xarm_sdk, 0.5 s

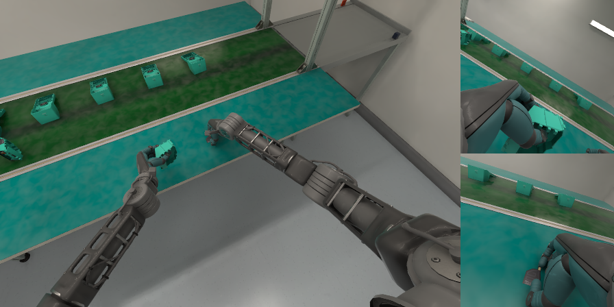R 697 -292 -5, 9 27 -96, 93 -38 -2, 13, tips 17 28 105, 17 68 106, 7 44 73, -10 40 65. L 671 -88 119, 34 -82 -46, -92 -38 0, 20, tips 15 -29 124, 21 -62 125, 5 -64 125, -13 -68 121. Base. Camera 215 -41 746, 42 -31 -85, -60 -80 0
right.set_servo_cartesian([696.9, -292.4, -5.1, -178.9, -16.6, 67.4])
right.set_gripper_position(119)
right.move_thumb(17.5, 27.6, 105.4)
right.move_index(17.3, 68.1, 106.5)
right.move_middle(6.5, 44.0, 72.9)
right.move_ring(-10.0, 40.5, 65.3)
left.set_servo_cartesian([671.1, -88.1, 118.9, 179.5, -62.4, -67.1])
left.set_gripper_position(173)
left.move_thumb(15.5, -28.5, 124.2)
left.move_index(20.9, -61.9, 125.0)
left.move_middle(4.7, -64.2, 124.9)
left.move_ring(-12.6, -68.2, 120.9)
base.move(0.0, 0.0, 0.0)

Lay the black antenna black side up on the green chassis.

right.set_servo_cartesian([693.5, -291.4, -11.2, -178.7, -16.2, 67.4])
right.set_gripper_position(41)
right.move_thumb(17.5, 32.3, 104.3)
right.move_index(18.3, 60.9, 105.1)
right.move_middle(6.6, 44.0, 67.0)
right.move_ring(-10.0, 40.3, 59.8)
left.set_servo_cartesian([669.7, -87.6, 118.3, 179.4, -62.4, -67.0])
left.set_gripper_position(41)
left.move_thumb(17.0, -46.5, 119.2)
left.move_index(20.1, -49.9, 120.9)
left.move_middle(4.3, -56.2, 121.3)
left.move_ring(-12.5, -66.8, 120.6)
